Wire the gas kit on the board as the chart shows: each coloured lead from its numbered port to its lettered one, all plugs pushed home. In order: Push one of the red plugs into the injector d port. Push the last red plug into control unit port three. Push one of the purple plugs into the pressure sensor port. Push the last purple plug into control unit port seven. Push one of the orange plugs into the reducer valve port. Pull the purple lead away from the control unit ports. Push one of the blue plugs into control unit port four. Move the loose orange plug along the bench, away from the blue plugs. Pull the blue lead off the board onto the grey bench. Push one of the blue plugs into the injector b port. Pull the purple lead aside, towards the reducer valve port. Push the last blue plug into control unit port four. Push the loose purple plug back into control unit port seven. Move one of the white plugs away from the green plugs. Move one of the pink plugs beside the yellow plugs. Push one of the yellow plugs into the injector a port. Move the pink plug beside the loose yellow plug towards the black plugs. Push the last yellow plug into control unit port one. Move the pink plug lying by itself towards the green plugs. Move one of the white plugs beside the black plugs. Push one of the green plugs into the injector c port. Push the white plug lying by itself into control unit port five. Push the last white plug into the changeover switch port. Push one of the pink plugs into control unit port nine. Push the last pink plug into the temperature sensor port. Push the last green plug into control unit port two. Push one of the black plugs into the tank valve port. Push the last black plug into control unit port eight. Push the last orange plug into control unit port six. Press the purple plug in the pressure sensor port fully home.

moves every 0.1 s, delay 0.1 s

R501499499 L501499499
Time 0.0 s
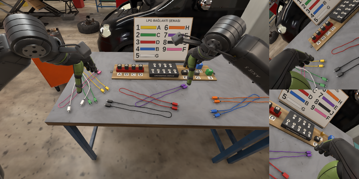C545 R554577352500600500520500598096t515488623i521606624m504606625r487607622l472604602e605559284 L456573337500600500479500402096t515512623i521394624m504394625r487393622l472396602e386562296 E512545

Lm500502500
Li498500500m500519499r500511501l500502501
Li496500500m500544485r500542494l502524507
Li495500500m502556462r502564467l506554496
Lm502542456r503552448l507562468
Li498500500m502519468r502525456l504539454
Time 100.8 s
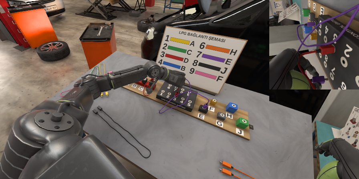C545 R651584253489598514578500562096t515488623i521606624m504606625r487607622l472604602e613554160 L561616380545563563418501557002t513465625i517442626m507454563r490457555l478458551e450588340 E542545

L498505496497500494500
L498505498
L498503499
L499505499
L499505499t503481493i502520492
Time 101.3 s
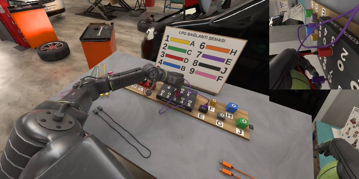C545 R651584253489598514578500562096t515488623i521606624m504606625r487607622l472604602e614554161 L561618379548562562418507557002t513465625i517442626m507454563r490457555l478458551e449590339 E542545

L499504500500500500500t504478492i503523491
Lt504475490i504525489
Lt505472488i506528487
Lt506469486i506531484
Lt506468485i506532483
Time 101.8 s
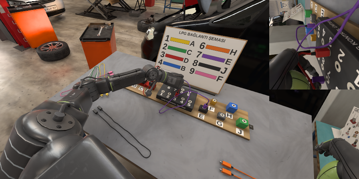C545 R651584254489598514578500562096t515488623i521606624m504606625r487607622l472604602e614554161 L561619379548563561418507557001t513465624i517442626m507454563r490457555l478458551e449590338 E542545

hold
L499500500
L499497500
L499494500
L498495500500500498500
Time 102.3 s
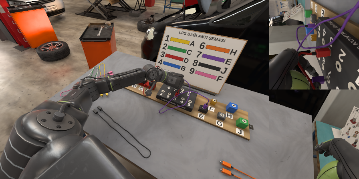C545 R651584254489598514578500562096t515488623i521606624m504606625r487607622l472604602e614554161 L561618379548563561418507557001t512464624i516442626m507454563r490457555l478458551e449590338 E542545

L498497500498500497500t505475490i505525489m500500499
L498499500t504483494i503518493
L498499500500500499500t504484495i503517494
L499499500
hold
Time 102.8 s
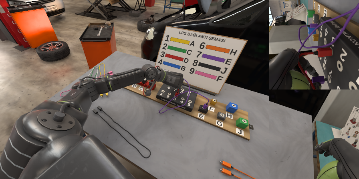C545 R651584253489598514578500562096t515488623i521606624m504606625r487607622l472604602e614554160 L561617379550563560419510557002t513465625i516442626m507454562r490457555l478458551e448590338 E542545

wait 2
L499499499
L499501499
L498502500
L499503500499500500500
L499504500
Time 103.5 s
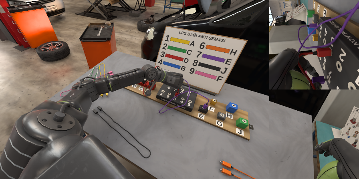C545 R651584253489598514578500562096t515488623i521606624m504606625r487607622l472604602e614554161 L561618379550563560419510557002t513466625i516442626m507454562r490457555l478458551e448591338 E542545

hold
Lt504481494i503518493m500501501
Lt504478492i503521491
Lt504475490i504524489
Lt505471488i505528487
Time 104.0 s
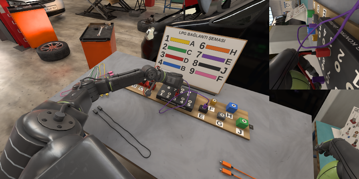C545 R651584254489598514578500562096t515488623i521606624m504606625r487607622l472604602e614554161 L561619379550563559419511557002t513465625i516442626m507455563r490457555l478458551e448591338 E542545

L498503500t506468486i506531485
L497504501t506467485i506532483
L496505502
L496506502
hold
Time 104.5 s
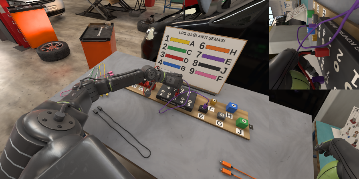C545 R651584254489598514578500562096t515488623i521606624m504606625r487607622l472604602e614554161 L561619379550563559419512557000t512464624i516442626m507455563r490457555l478458551e448591338 E542545

hold
L496506502
L495507502
L495508503
L495508503
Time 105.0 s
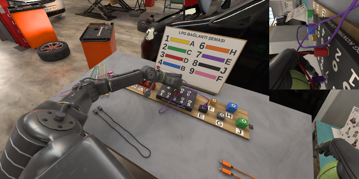C545 R651584254489598514578500562096t515488623i521606624m504606625r487607622l472604602e614554161 L560620380551563559419512557000t512464624i516442626m507455563r490457555l478458551e448591338 E542545

hold
L496508503
hold
hold
L496509503
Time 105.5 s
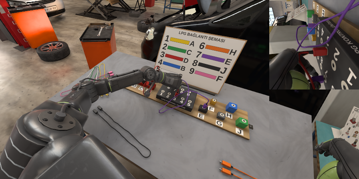C545 R651584254489598514578500562096t515488623i521606624m504606625r487607622l472604602e614554161 L560620380551563559419512557000t512463624i516441626m507455563r490457555l478458551e448592338 E542545

L496511503
L496512503
L496513503
hold
hold
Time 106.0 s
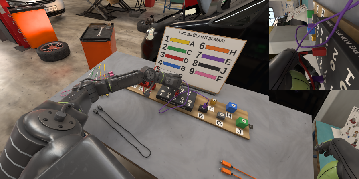C545 R651584254489598514578500562096t515488623i521606624m504606625r487607622l472604602e614554162 L560620380551562559419513557000t512463624i516441626m507455563r490457555l478458551e448592338 E542545

hold
hold
L498505501
L499501499
L499499500
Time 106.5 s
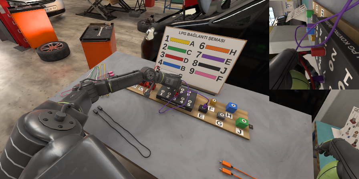C545 R651584254489598514578500562096t515488623i521606624m504606625r487607622l472604602e614554162 L560621380551563559419512557000t512463624i516441626m507455563r490457555l478458551e448592338 E542545

L499498500
hold
hold
hold
hold
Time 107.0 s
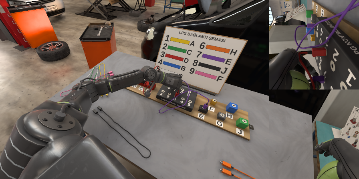C545 R651584253489598514578500562096t515488623i521606624m504606625r487607622l472604602e613554161 L560621379550564559419511557000t513464624i516441626m507455563r490457555l478458551e448591338 E542545

Lr500500501
L499499501t504477491i504524489m500500502l500501501
Lt502494497i501507496m500500504r500502506l501502505
Lt502507500i499495499m500502508r500503509l501502508
Lt501509500i498493499m499501509
Lt501509500i498493500m499502505
Lt500505500i498494500m500500502r500500502l500500502
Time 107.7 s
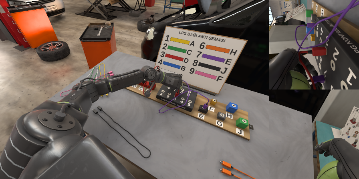C545 R651584253489598514578500562096t515488623i521606624m504606625r487607622l472604602e614554161 L560620380550563559419511557006t515468624i516438625m507457571r490460564l479461558e448591338 E542545

Lt500501500m500499502
Lt500499500m500499502
Ri499500500m500493500r500499500
Ri497500500m500467494r500480501l501492504
Ri495500500m501444473r501448487l503463506 Li500501500
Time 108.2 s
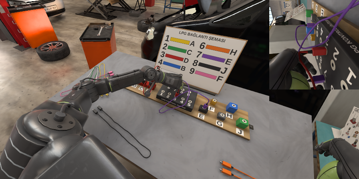C545 R651584253489598514578500562096t515488623i521606624m504605625r487607622l472604602e614554161 L560620380550563559419511557013t515472624i515432625m506456574r490460566l479461560e448591338 E542545

Ri495500500m502448457r502437457l507439486 Li500502500
Rm502471460r502457447l507445457
Rm501491477r502485460l505473453 Li500502500
Rm501497491r501498486 Li500502500
Rm500500494r500500498l500500493
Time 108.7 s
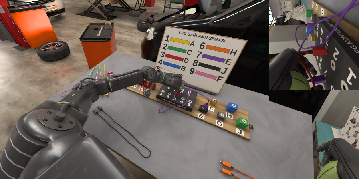C545 R651584254489598514578500562072t515488623i515605624m506544580r490540572l480538570e614554161 L560620380550563559419511557012t515472624i515433625m506456574r490460566l479461560e448591338 E542545

Rr500500498l500500498
Rm500501498r500500498l500500498
Rr500500498l500500498
Rr500500498l500500499
hold
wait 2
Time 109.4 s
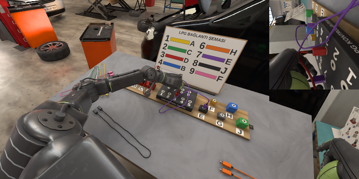C545 R651584254489598514578500562072t515488623i515605624m506544574r490540566l479539560e614554161 L560620380550563559419511557012t515472624i515435625m506456574r490460566l479461560e448591338 E542545

L496495496
L493489492
L489480487
L485472483
L482470485499497501500
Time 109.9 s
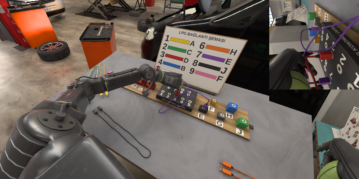C545 R651584253489598514578500562072t515488623i515605624m506544574r490540566l479539560e613554160 L557614375550563559419511557012t515472624i515435625m506456574r490460566l479461560e444589338 E542545

L482474488497493503500
L484480494494489504500
L485486500492486505500
L485489504491485505500
L484490505491484504500
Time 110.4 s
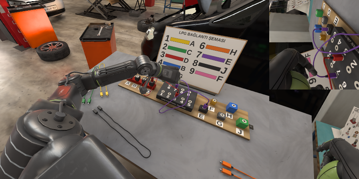C545 R651584254489598514578500562072t515488623i515605624m506544574r490540566l479539560e614554161 L547604372534572561409509540012t515472624i515435625m506456574r490460566l479461560e438584339 E542545

L484490504491484504500
L484490504491485504500
L484490505491485503500
L484491505490485503500
L484491505490485502500
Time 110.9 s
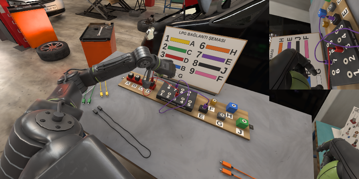C545 R651584253489598514578500562072t515488623i515605624m506544574r490540566l479539560e614554161 L538600374512583554401507511012t515472624i515435625m506456574r490460566l479461560e438582340 E542545

L484491505490485501500
L484491505490485501500
L484490505490485500500
L483490505490485500500
L483491505491485499500
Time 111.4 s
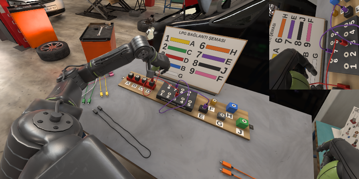C545 R651584253489598514578500562072t515488623i515605624m506544574r490540566l479539560e614554161 L529596377498593538402505482012t515472624i515435625m506456574r490460566l479461560e438579341 E542545

L483491506491485498500
L482491506490485498500
L482491505490485498500
L482491505491486497500
L482491506491486496500
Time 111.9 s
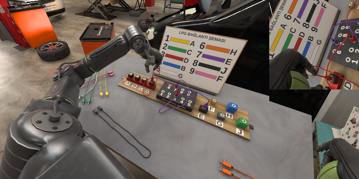C545 R651584253489598514578500562072t515488623i515605624m506544574r490540566l479539560e614554161 L520591379493598519411503454012t515472624i515435625m506456574r490460566l479461560e436576341 E542545

L482491505491485495500
L482492505492485495500
L482492505492486495500
L482492505492486494500
L481492505493485494500
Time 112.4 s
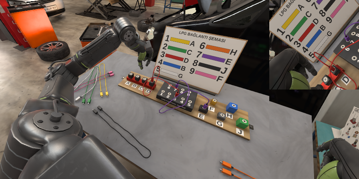C545 R651584253489598514578500562072t515488623i515605624m506544574r490540566l479539560e614554161 L511587382500600501427501431012t515472624i515435625m506456574r490460566l479461560e430573340 E542545

L482491505493485493500
L483492504493486493500e484491494
L487494502495489494500
L492496501497492496500
L496498500499496498500
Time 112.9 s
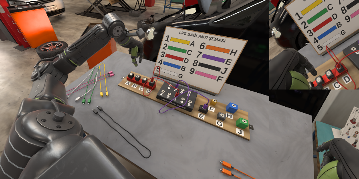C545 R651584254489598514578500562072t515488623i515605624m506544574r490540566l479539560e614554161 L504584384513599491446500416012t515472624i515435625m506456574r490460566l479461560e422569337 E542545

hold
hold
hold
hold
hold
hold
L499499499
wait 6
B499501503
B497505513
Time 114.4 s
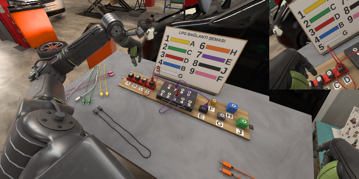C545 R651584254489598514578500562072t515488623i515605624m506544574r490540566l479539560e614554161 L503584384514599491448500415012t515472624i515435625m506456574r490460566l479461560e421569336 E542545

B493510526
B489515539
B486519551
L496500500 B483523561
B481525567
